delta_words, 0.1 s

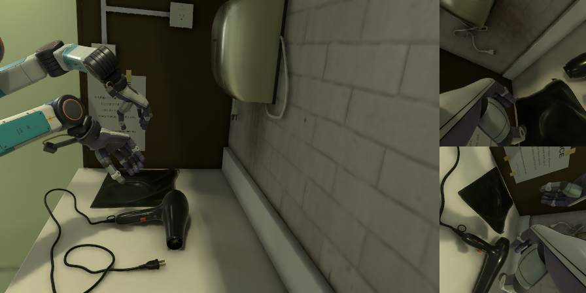R -217 329 801, 58 81 -12, 18 1 98, 52, tips 15 13 122, 21 81 123, 4 81 123, -12 82 120, -28 82 106. L -251 252 1015, -16 96 24, -85 -1 -52, 48, tips 15 -16 122, 21 -79 123, 4 -79 123, -12 -80 120, -28 -80 107. Camera 497, 2 28 96, 100 -8 0

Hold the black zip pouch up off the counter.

R left 4 down 22 away 1 tipnear 3 ccw 7 tipright 4i500501500m500501500r500500500l500500500 L right 33 down 40 near 3 tipnear 4 cw 4 tipright 2 close 1t500500500i500500500m500500500r500500500l500500500
